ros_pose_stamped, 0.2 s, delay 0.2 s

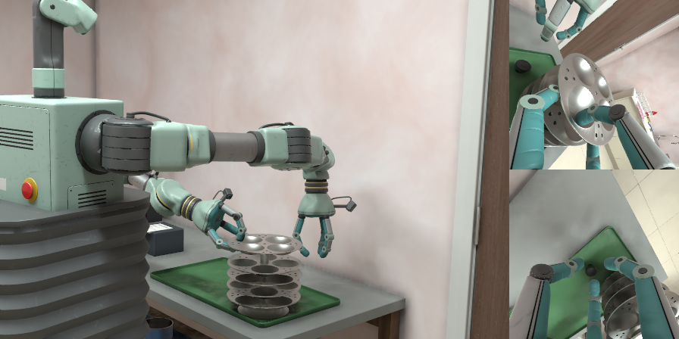R 624 -282 123, -9 -10 -99, -98 -14 10, 36, tips 0 -26 146, 22 13 146, -23 13 147. L 449 -196 186, 21 -94 -28, 2 -28 96, 52, tips 0 -19 122, 34 -25 147, -33 -23 146. Base. Camera -832 -1182 594, 79 60 -15, 61 -79 2
right_pose: {position: {x: 0.6241, y: -0.2824, z: 0.1228}, orientation: {x: 0.754, y: -0.653, z: 0.000, w: 0.069}}
right_gripper: {position: 0.0360}
right_thumb: {thumb_x: 0.0000, thumb_y: -0.0259, thumb_z: 0.1465}
right_index: {index_x: 0.0223, index_y: 0.0131, index_z: 0.1464}
right_middle: {middle_x: -0.0227, middle_y: 0.0133, middle_z: 0.1467}
left_pose: {position: {x: 0.4490, y: -0.1964, z: 0.1861}, orientation: {x: 0.796, y: 0.071, z: 0.078, w: 0.596}}
left_gripper: {position: 0.0521}
left_thumb: {thumb_x: 0.0000, thumb_y: -0.0194, thumb_z: 0.1220}
left_index: {index_x: 0.0344, index_y: -0.0247, index_z: 0.1466}
left_middle: {middle_x: -0.0334, middle_y: -0.0227, middle_z: 0.1458}
base: {forward: 0.0000, left: 0.0000, turn_left: 0.000}

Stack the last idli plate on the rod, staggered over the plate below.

right_pose: {position: {x: 0.6241, y: -0.2819, z: 0.1231}, orientation: {x: 0.754, y: -0.653, z: 0.000, w: 0.070}}
right_gripper: {position: 0.0362}
right_thumb: {thumb_x: 0.0000, thumb_y: -0.0260, thumb_z: 0.1465}
right_index: {index_x: 0.0234, index_y: 0.0126, index_z: 0.1462}
right_middle: {middle_x: -0.0230, middle_y: 0.0131, middle_z: 0.1465}
left_pose: {position: {x: 0.4493, y: -0.1969, z: 0.1834}, orientation: {x: 0.795, y: 0.071, z: 0.078, w: 0.597}}
left_gripper: {position: 0.0374}
left_thumb: {thumb_x: 0.0000, thumb_y: -0.0249, thumb_z: 0.1154}
left_index: {index_x: 0.0322, index_y: -0.0167, index_z: 0.1460}
left_middle: {middle_x: -0.0315, middle_y: -0.0167, middle_z: 0.1454}
base: {forward: 0.0000, left: -0.0001, turn_left: 0.000}
